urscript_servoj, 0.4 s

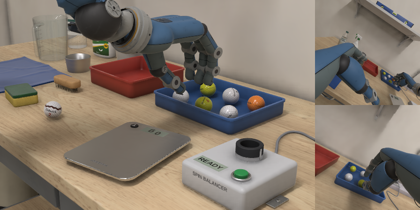R joints 107 -12 -22 80 -12 38 37, 958 -288 103, 47 6 -88, 88 -4 47, 19, tips 26 52 198, 37 97 199, 7 98 200, -22 99 194. L joints 122 9 12 144 -12 91 50, 582 106 243, 53 -74 -41, -84 -54 -11, 154, tips 26 17 196, 37 -167 199, 7 -168 200, -22 -169 194. Torso joints 404. Camera 234 -1027 420, 61 71 -35, 76 -66 0
servoj([1.8746, -0.2152, -0.3782, 1.3911, -0.2010, 0.6651, 0.6484]) # right
rq_move(223) # right
set_thumb([0.026, 0.052, 0.198]) # right
set_index([0.037, 0.097, 0.199]) # right
set_middle([0.007, 0.098, 0.200]) # right
set_ring([-0.022, 0.099, 0.194]) # right
servoj([2.1374, 0.1557, 0.2150, 2.5091, -0.2060, 1.5941, 0.8756]) # left
rq_move(0) # left
set_thumb([0.026, 0.017, 0.196]) # left
set_index([0.037, -0.167, 0.199]) # left
set_middle([0.007, -0.168, 0.200]) # left
set_ring([-0.022, -0.169, 0.194]) # left
set_torso([0.404])

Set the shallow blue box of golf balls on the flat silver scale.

servoj([1.8553, -0.2174, -0.3860, 1.3760, -0.1759, 0.6767, 0.6365]) # right
set_thumb([0.027, 0.051, 0.197]) # right
set_middle([0.007, 0.097, 0.200]) # right
servoj([2.1372, 0.1561, 0.2144, 2.5085, -0.2080, 1.5941, 0.8762]) # left
